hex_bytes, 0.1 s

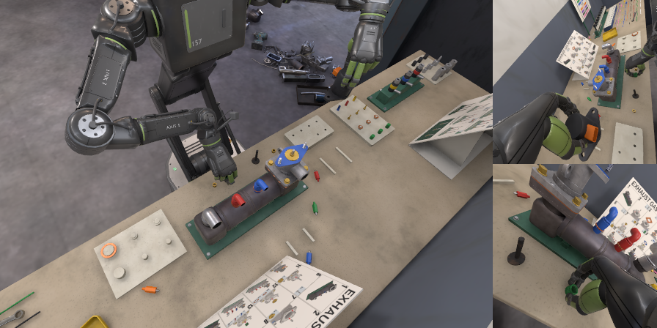R -20 796 446, -1 100 0, 58 1 -81, 14, tips 16 32 124, 23 61 125, 6 62 125, -9 40 59, -21 40 53. L 311 487 602, 1 100 0, 16 0 99, 45, tips 15 -15 124, 23 -75 125, 6 -75 126, -10 -43 56, -22 -42 51. Base. Camera 821, 5 85 53, 100 -6 0

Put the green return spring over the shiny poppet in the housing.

8087FE7A0800800800FEA8008008008008008008008008007F48037F97FC80D7F5800800800800800800B14800800800800800800800800800800800800800800800800800800
